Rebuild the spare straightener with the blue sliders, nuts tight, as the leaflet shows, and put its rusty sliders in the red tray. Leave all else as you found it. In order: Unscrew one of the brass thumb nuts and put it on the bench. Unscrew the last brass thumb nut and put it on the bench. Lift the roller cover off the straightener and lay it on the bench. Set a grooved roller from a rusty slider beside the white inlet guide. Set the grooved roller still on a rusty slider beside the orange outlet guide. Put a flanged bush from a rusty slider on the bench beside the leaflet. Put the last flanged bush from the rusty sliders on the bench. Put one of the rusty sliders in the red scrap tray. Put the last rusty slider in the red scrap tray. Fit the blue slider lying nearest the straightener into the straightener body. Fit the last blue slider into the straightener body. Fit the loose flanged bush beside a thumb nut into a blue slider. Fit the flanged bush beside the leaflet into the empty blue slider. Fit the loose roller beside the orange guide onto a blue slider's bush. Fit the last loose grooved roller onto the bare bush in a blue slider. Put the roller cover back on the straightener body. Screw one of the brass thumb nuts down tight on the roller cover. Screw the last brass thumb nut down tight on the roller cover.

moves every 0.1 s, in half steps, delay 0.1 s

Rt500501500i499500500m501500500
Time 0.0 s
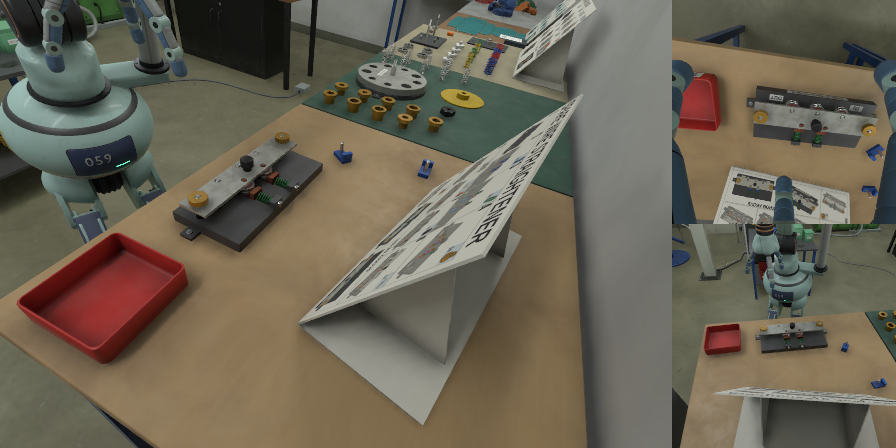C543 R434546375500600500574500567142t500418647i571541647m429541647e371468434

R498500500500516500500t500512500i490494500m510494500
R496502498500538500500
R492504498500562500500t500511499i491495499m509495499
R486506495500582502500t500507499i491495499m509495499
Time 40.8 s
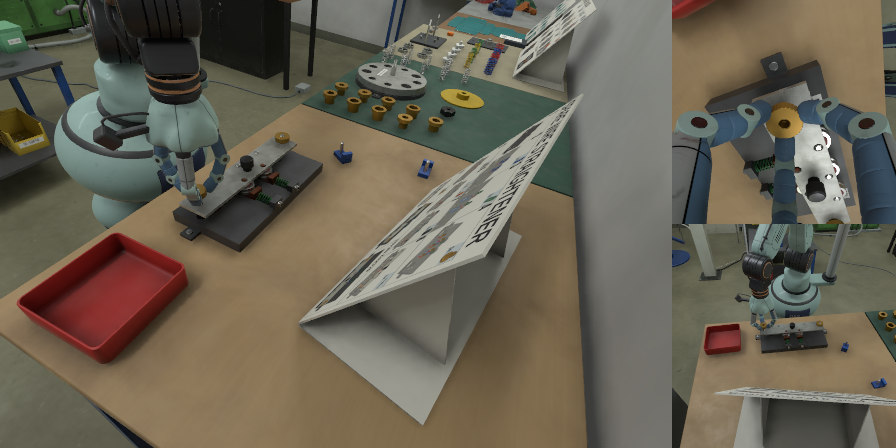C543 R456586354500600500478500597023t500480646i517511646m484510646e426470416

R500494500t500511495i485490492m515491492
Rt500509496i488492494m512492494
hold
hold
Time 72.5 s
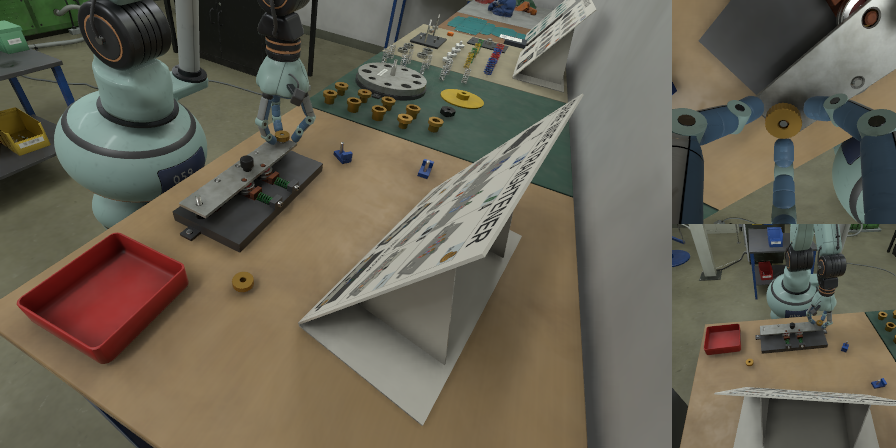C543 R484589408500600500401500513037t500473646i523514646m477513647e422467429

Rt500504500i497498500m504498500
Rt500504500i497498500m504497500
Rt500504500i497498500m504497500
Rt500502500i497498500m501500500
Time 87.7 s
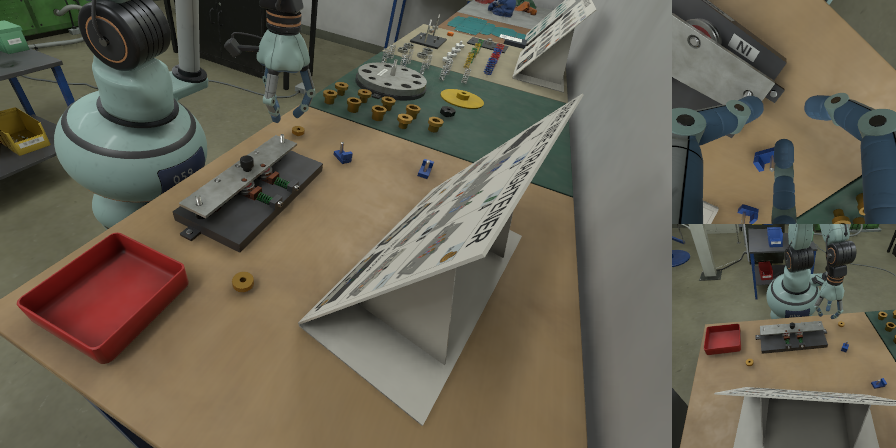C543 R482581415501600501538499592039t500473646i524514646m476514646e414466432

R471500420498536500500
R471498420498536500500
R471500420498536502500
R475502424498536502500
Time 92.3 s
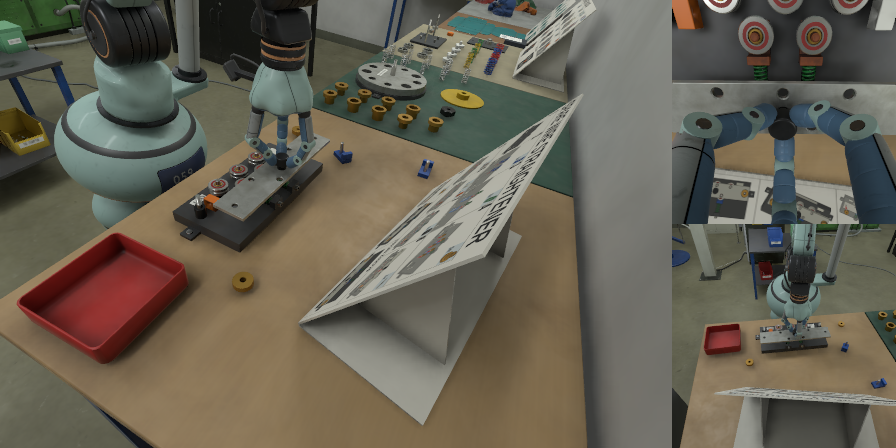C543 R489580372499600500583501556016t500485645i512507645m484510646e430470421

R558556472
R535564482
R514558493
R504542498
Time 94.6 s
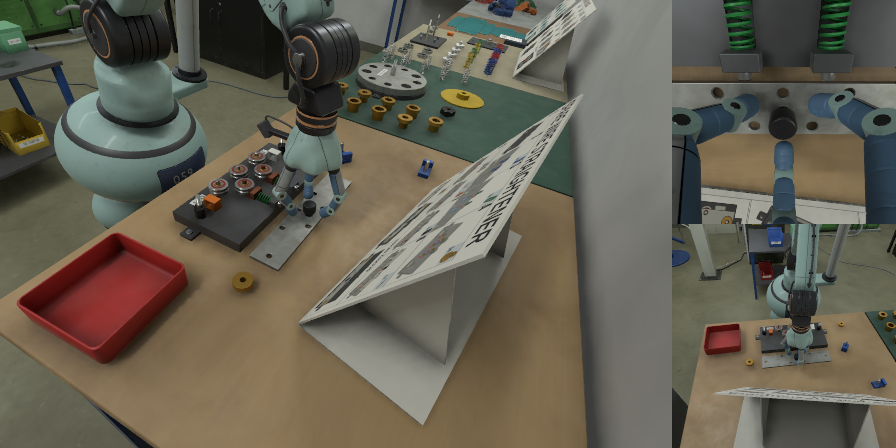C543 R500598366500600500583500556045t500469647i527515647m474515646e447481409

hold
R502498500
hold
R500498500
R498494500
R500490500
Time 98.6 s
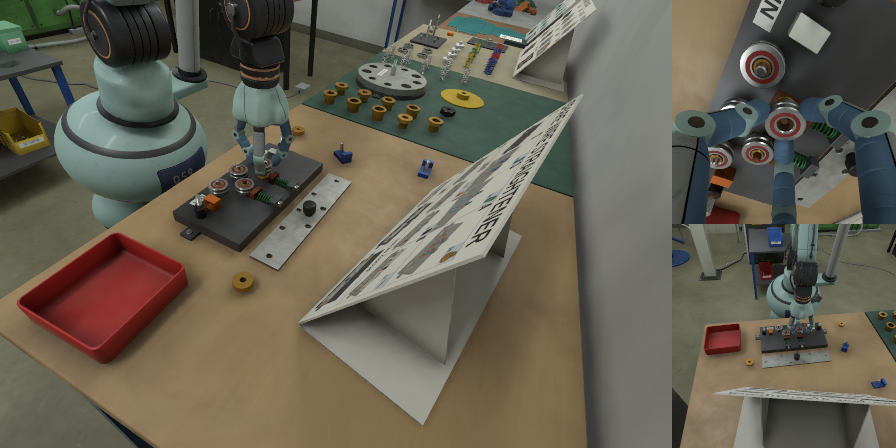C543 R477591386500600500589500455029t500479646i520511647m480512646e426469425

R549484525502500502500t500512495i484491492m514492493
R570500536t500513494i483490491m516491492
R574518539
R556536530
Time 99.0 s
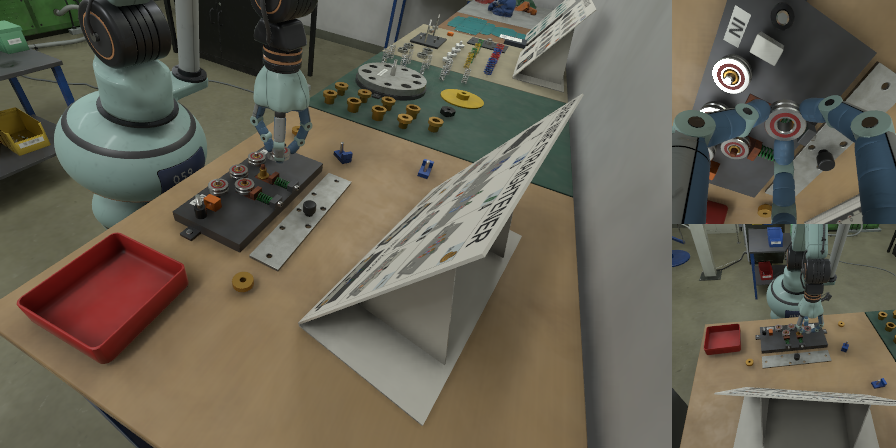C543 R487587391499600500589501455028t500479646i520511646m480511646e429469425

R533540518500500498500
R512530507
R500520502
R498516500
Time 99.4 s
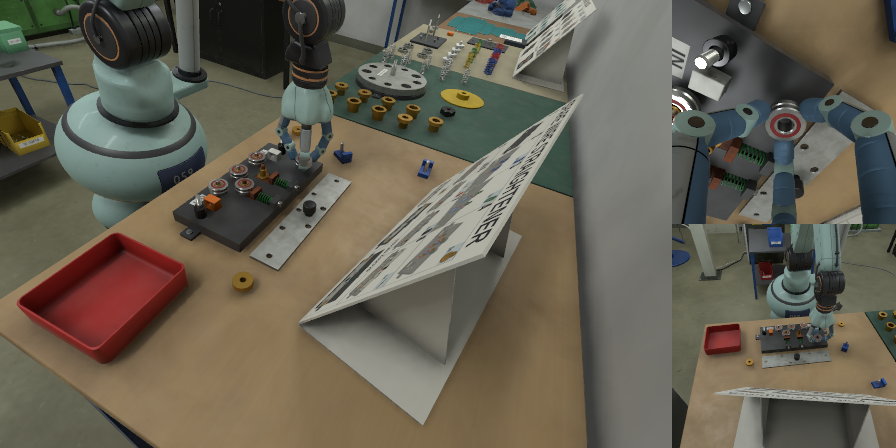C543 R496594396499600500589501455028t500479646i520511646m480511646e437473422

R500510500
hold
hold
Rt500510496i487493494m512493494
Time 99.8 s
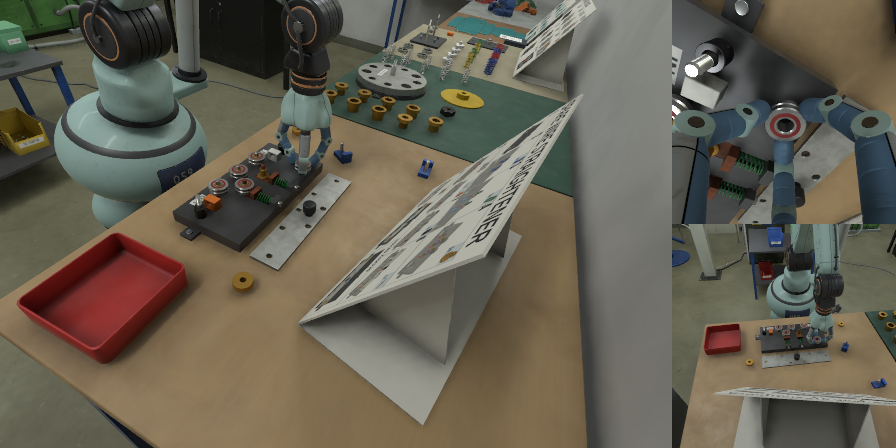C543 R495597396500600500589500455028t500479646i520511646m480511646e438473421

Rt500503499i495498499m504498499
Rt500499500i501500500m499501500
Rt500497500i503501500m497502500
Rt500495500i504502500m496502500
Rt500492500i506504500m494504500
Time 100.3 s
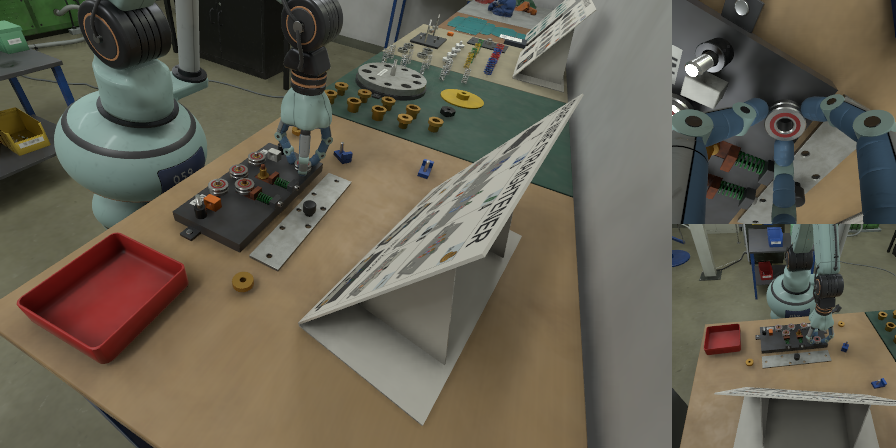C543 R495597396500600500589500455033t500476646i522512647m478513646e438473421

Ri504503500m496502500
Rt500496500
Rt500499500
hold
R500498500
R500494500
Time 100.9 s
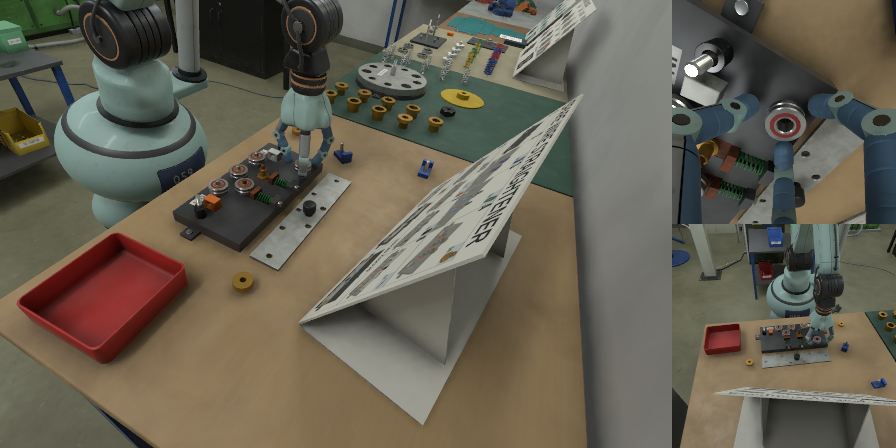C543 R495597396500600500589500455045t500469647i526515647m474515646e438473421

R500490500
R500484500
R496476498
R485468487
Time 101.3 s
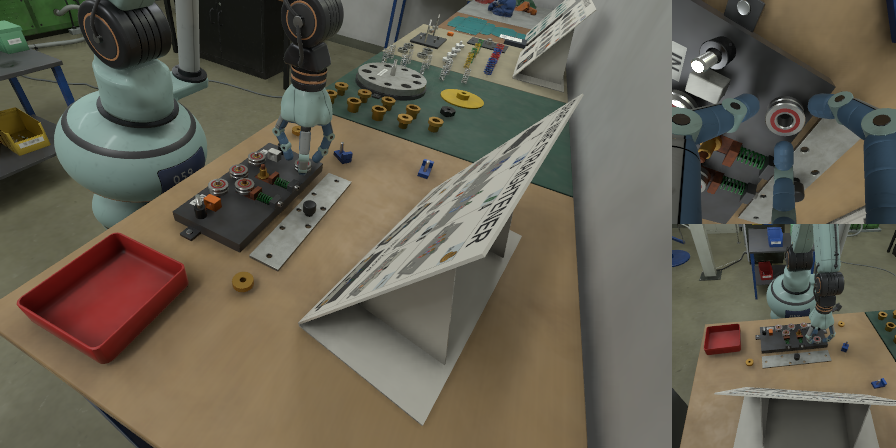C543 R495594396500600500589500455045t500469647i526515647m474515646e437472422

R472466472
R449474453
R432484438
R426492433
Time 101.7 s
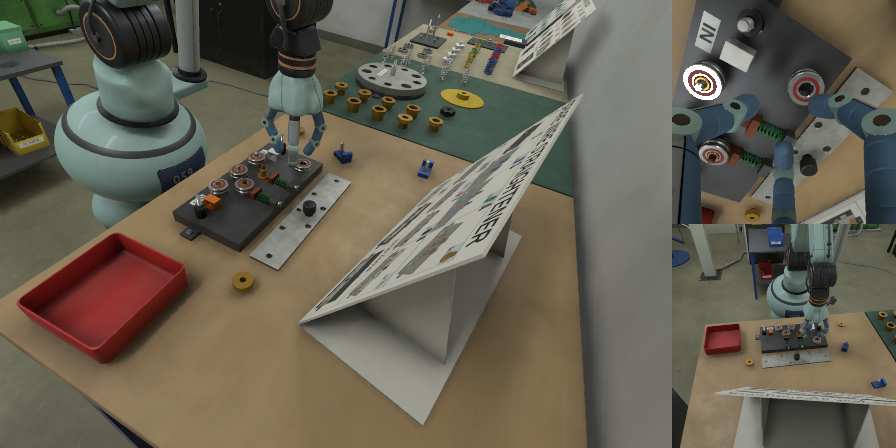C543 R489588389500600500589500455045t500469647i526515647m474515646e430470424

R428500435
R441510446
R460520463
R479530481
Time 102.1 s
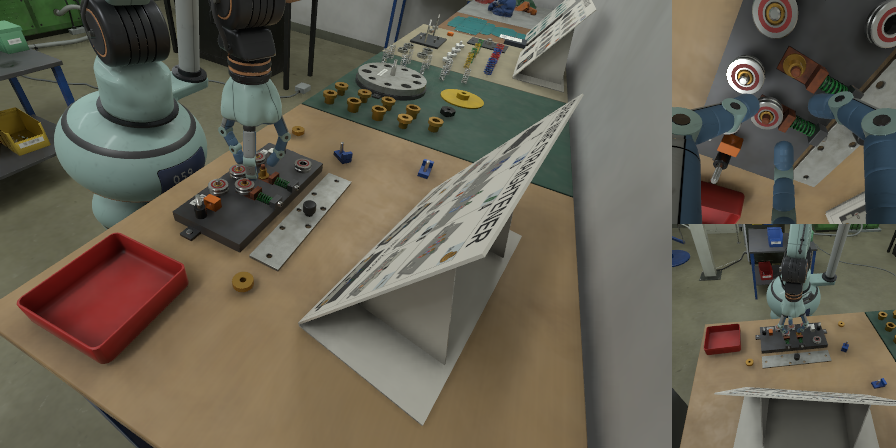C543 R474588376500600501589500455045t500469647i526515647m474515646e426469423

R492538494
R500532500
R502518500
R500508500
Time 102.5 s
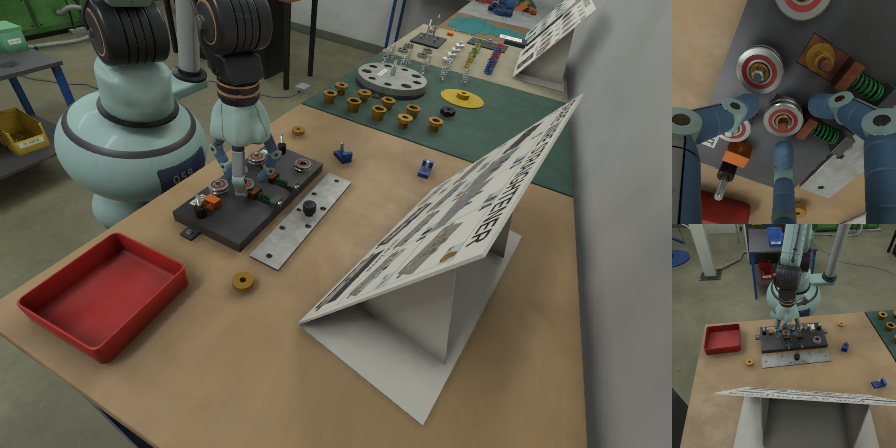C543 R471594373500600500589501455045t500469647i526515647m474515646e429470419

hold
hold
hold
Rt500505500i496497500m504498500
hold
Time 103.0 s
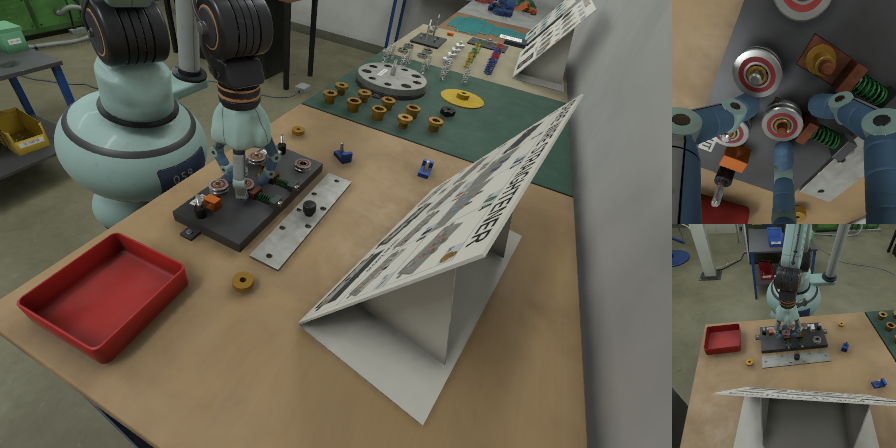C543 R471596373499600500589500455045t500469647i526515647m474515646e430471419

Rt500505500i496497500
Rt500505500i495498500m504498500
Rt500505500i495498500m504498500
Rt500505500i495498500
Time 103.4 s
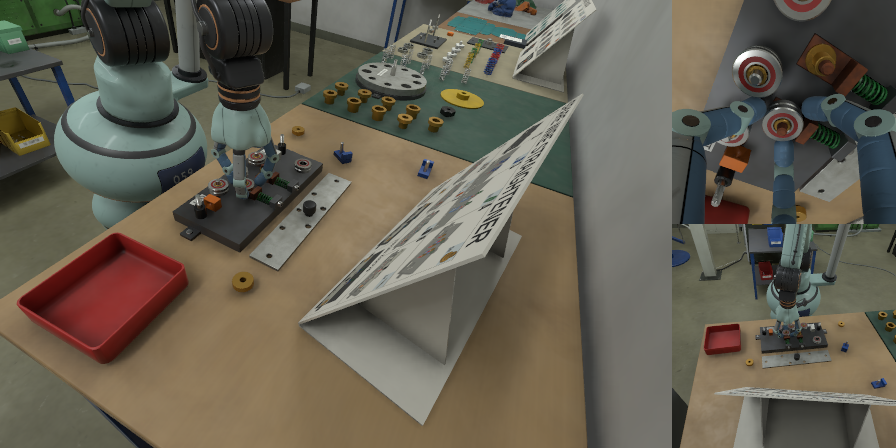C543 R471595373500600500589500455033t500476647i521512647m478513646e430471419

Rt500499500i495497500m499500500
Rt500504498i496497498m504497498
Rt500509496i490494495m511493495
Rt500511496i489494494m513493495
R500496500
R500488500500500498500
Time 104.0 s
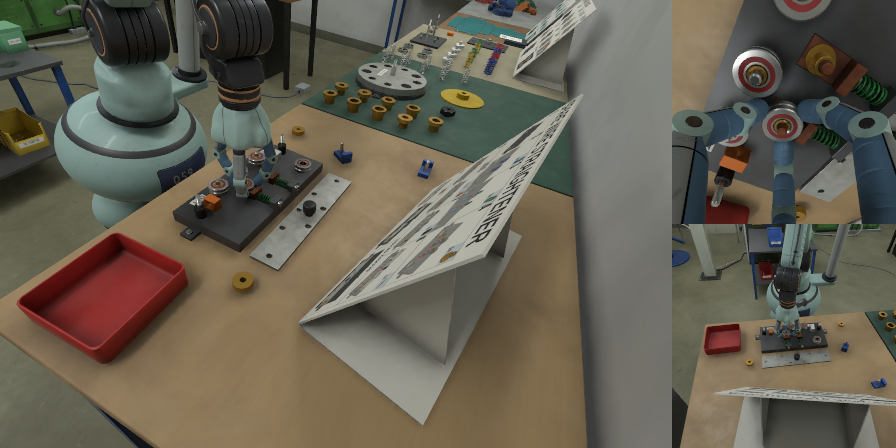C543 R471596373500600500589500455029t500477647i518510646m479512646e430471419

R500478500i490494495
R498466500m512492495
R501464490
R504470472t500510496m512492494
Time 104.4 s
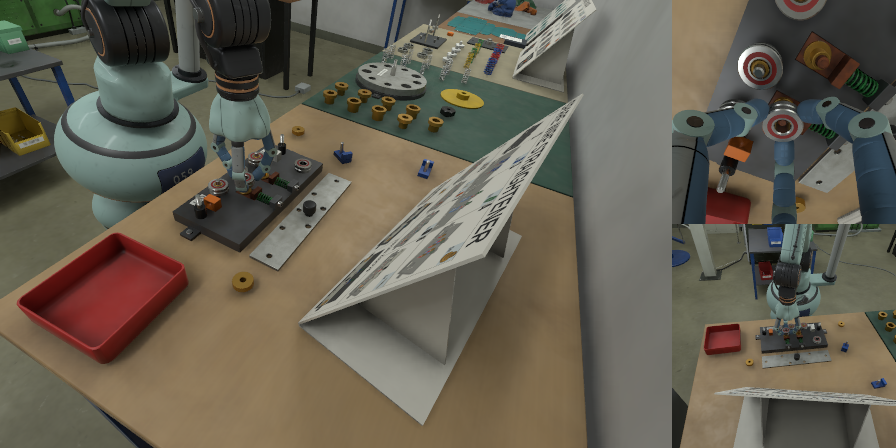C543 R471591373501600500589500455029t500478647i518511646m479512646e427469421

R509484446t500511495i488493494m514491493
R513498421t500513495i486492493m516490492
R511518419t500513494i485492492
R508536438m516489492
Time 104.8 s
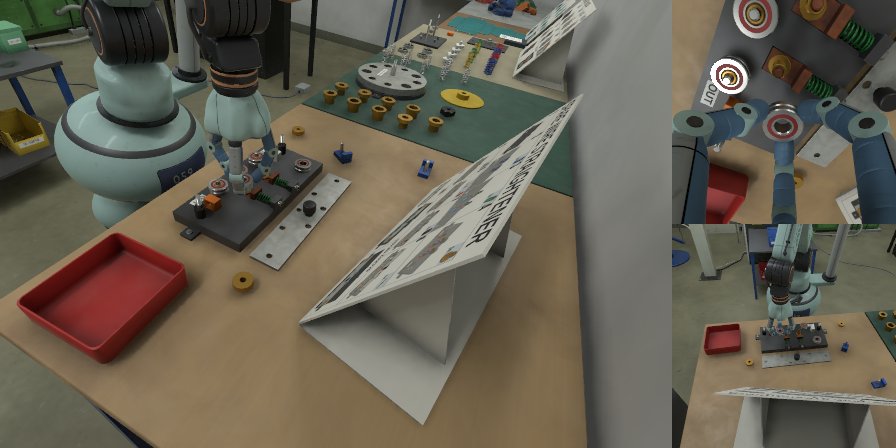C543 R473587362500600500589500455028t500478646i518510646m479512646e430471416

R506540464
R503530488
R500520498
R498514500
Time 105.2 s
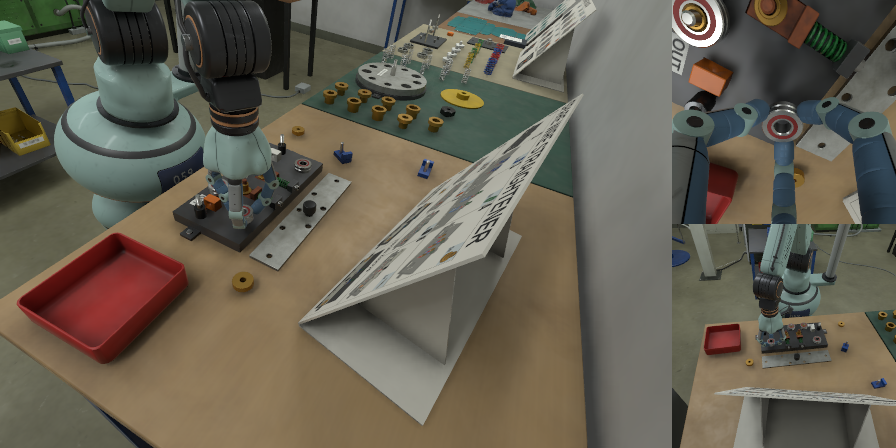C543 R474594353500600501589500455028t500478646i517511646m479512646e435476408

R500510500
hold
hold
hold
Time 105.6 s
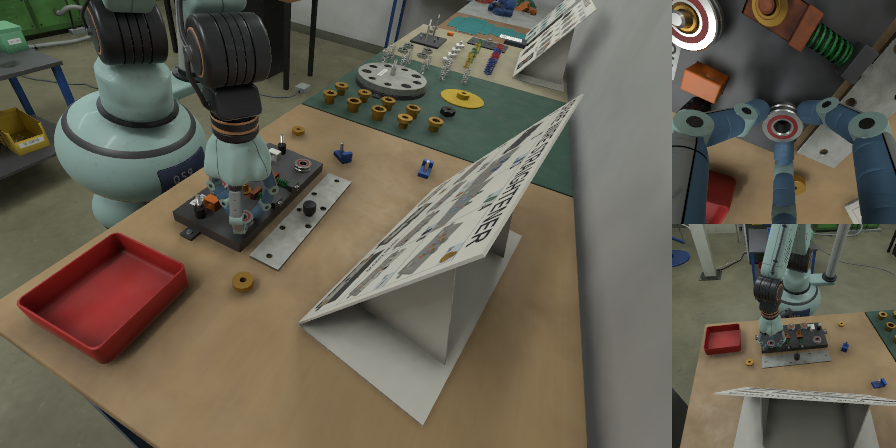C543 R474597353500600500589500455028t500478646i517511646m479512646e436476407

Rt500507498i493496497m508494497
Rt500500499i499500500m501500500
Rt500498500i502501500m498501500
Rt500496500i503502500m497502500
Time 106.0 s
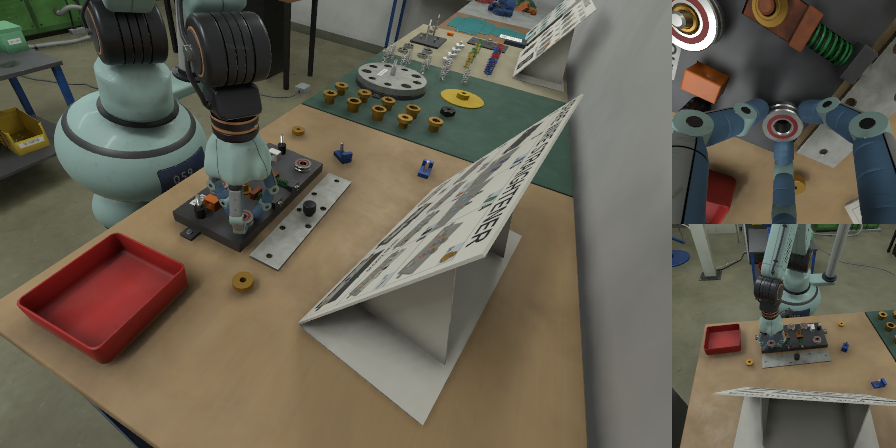C543 R474596353500600500589500455030t500477646i518511647m478513647e436476407

Rt500495500i506503500m496502500
Rt500495500i506503500m496502500
Rt500497500m499501500
hold
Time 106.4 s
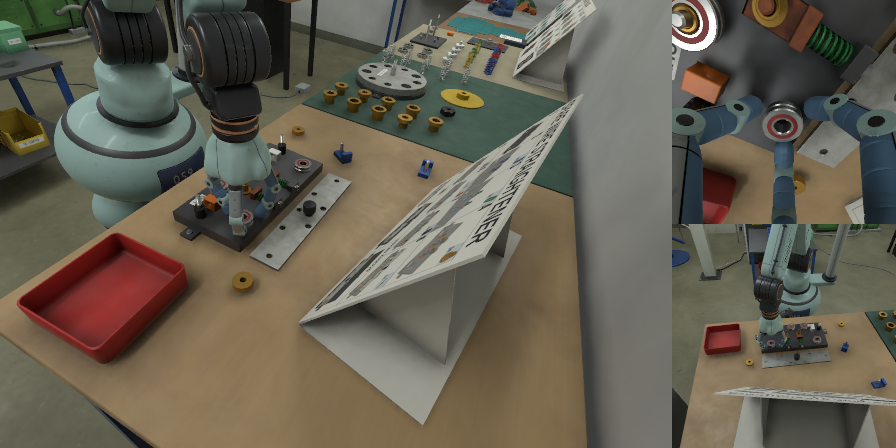C543 R474597353500600500589500455041t500471646i524514646m474515647e436476407

hold
R500498500
R500496500
R500494500
R500488500
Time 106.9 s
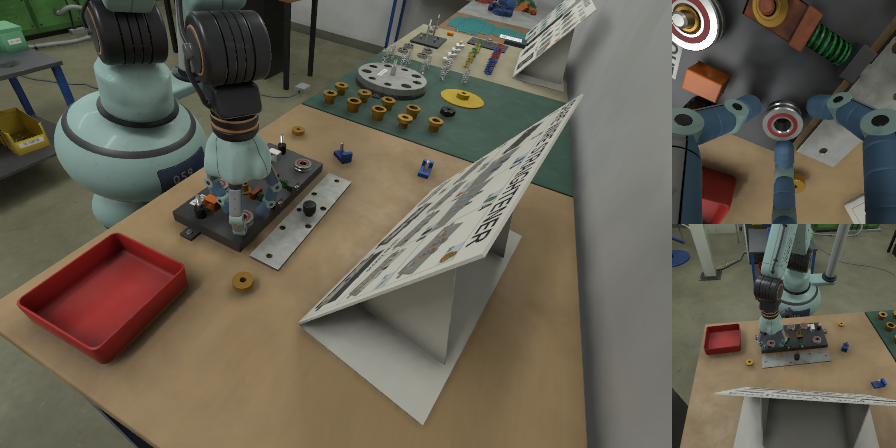C543 R474596353500600500589500455042t500471646i525515646m475515647e436476407

R500478500
R497470510
R496464526
R493468552
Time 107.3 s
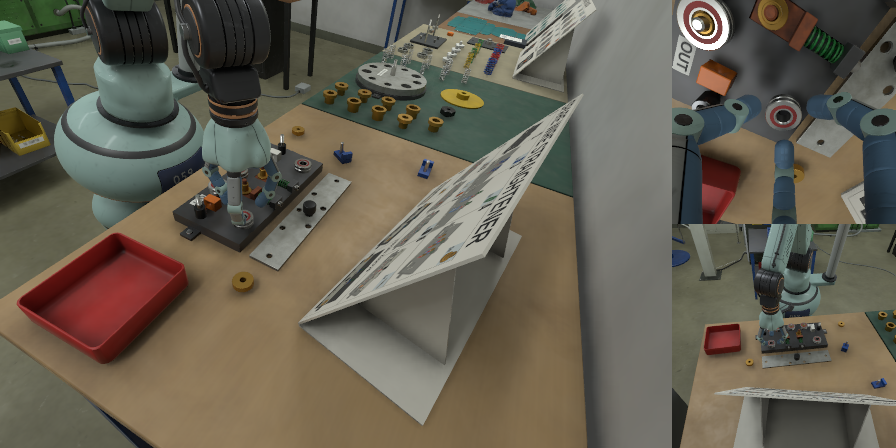C543 R474591355500600500589500455042t500471646i525515646m475515647e434475410

R489480577
R487496579
R490510563
R496524538
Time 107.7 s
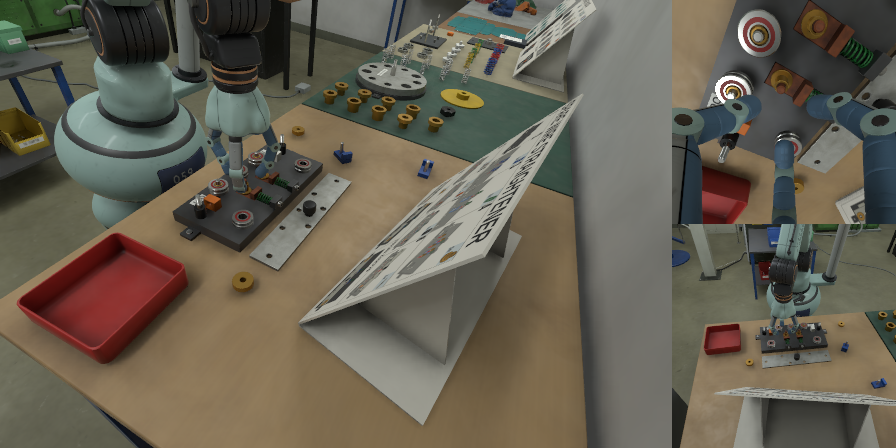C543 R471587370501600499589499455042t500471646i525515646m475515647e427470420

R499534516
R500532504
R500522500
R500512498
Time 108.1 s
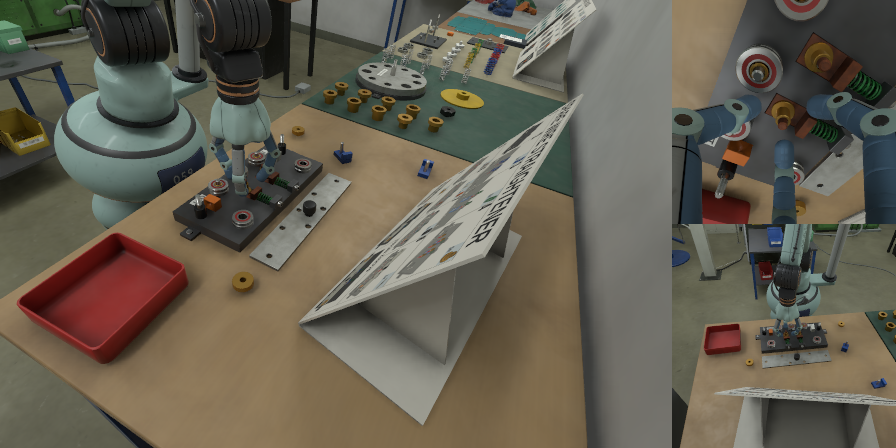C543 R471594373500600500589500455042t500471646i525515646m475515647e428470420

hold
R500502500
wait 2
Rt500505500i496497500m504497500
hold
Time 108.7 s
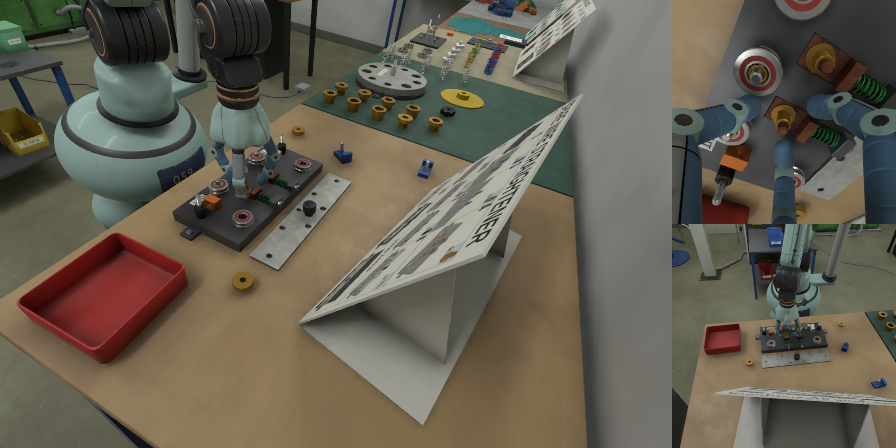C543 R471595373500600500589500455042t500471646i525515646m475515647e429470419

Rt500505500m505497500
Rt500505500i496498500m505497500
Rt500505500i496498500m505497500
Rt500505500i496498500m505497500
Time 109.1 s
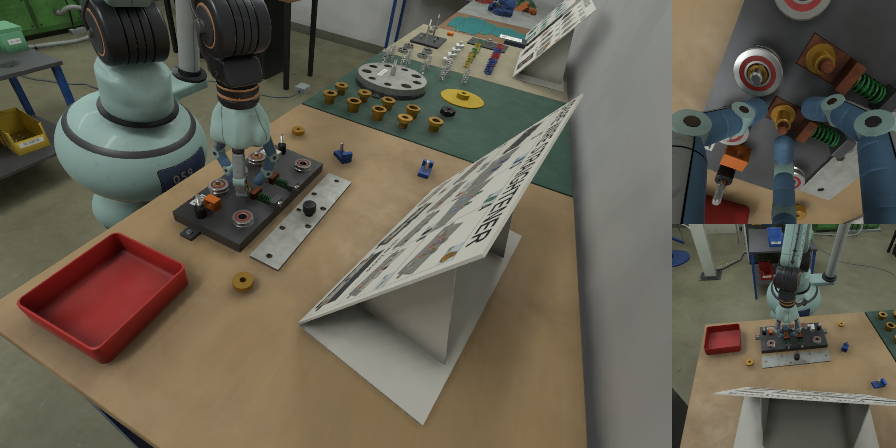C543 R471595373500600500589500455031t500477646i521512646m480512647e429470419

Rt500505500i496498500m505497500
Rt500505500i496498500m505497500
Rt500505500i496498500m505497500
Rt500505500i496497500m505497500
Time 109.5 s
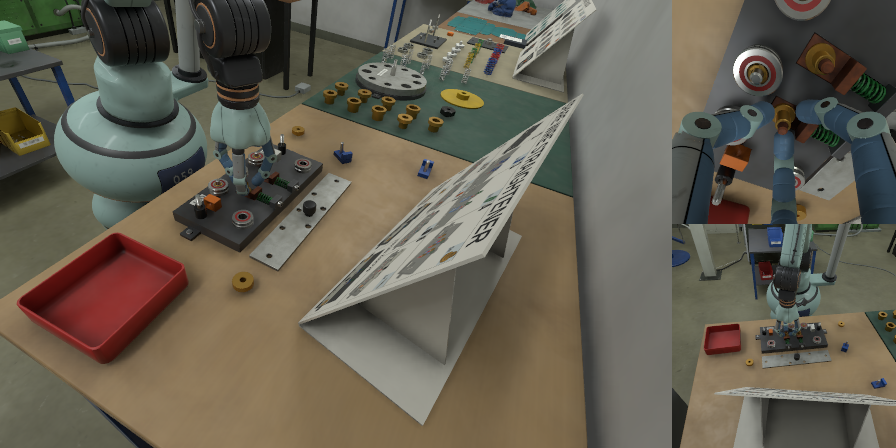C543 R471595373500600500589500455019t500483646i517510647m485508647e429470419

Rt500505500i496497500m505497500
Rt500500499i496497500m501499499
Rt500499500i495498500
Ri495498500
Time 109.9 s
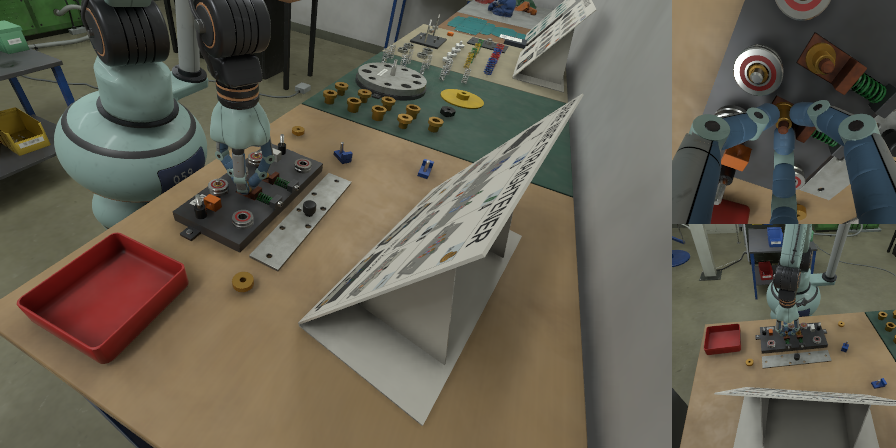C543 R471595373500600500589500455011t500487647i512507647m489507648e429470419

Rt500501500i499500499m503498499
Rt500505498i495497497m507496497
Rt500506497i494496496m509495496
Rt500505498i494497497m507496497
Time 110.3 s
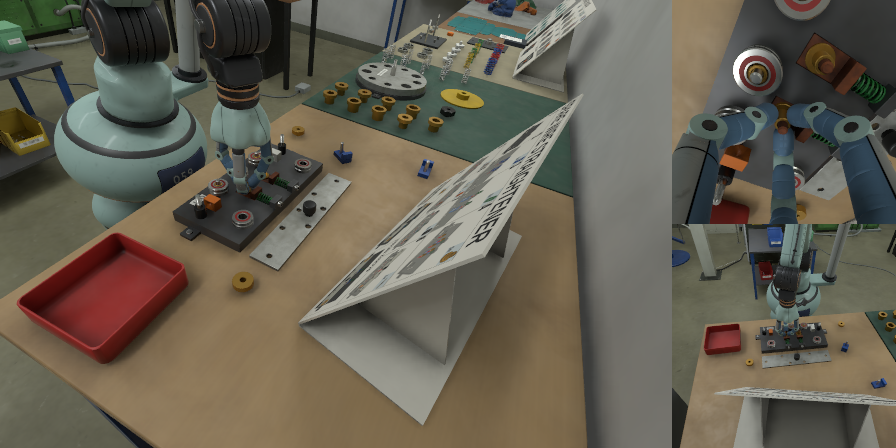C543 R471595373500600500589500455010t500486647i510506647m489506647e429470419

Rt500503498i495498497m506497497
hold
Ri495499498
hold
